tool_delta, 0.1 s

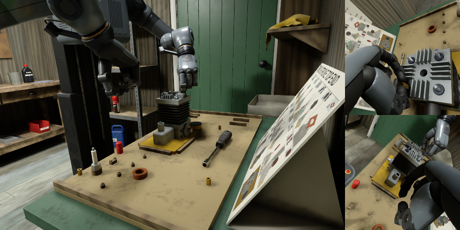R -131 85 511, 0 100 0, 49 0 87, 0, tips 17 34 107, 25 58 109, 6 44 75, -13 40 67. L 39 124 748, 0 100 1, -8 -1 100, 0, tips 17 -36 107, 25 -57 108, 6 -44 67, -13 -40 60. Base. Camera 301, -1 26 96, 100 5 0

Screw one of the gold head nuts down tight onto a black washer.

R500500500t500500500i500500499m500501500r500500499 L499498499501500534500t502493497i500506497m500500497r500499497 B500500500
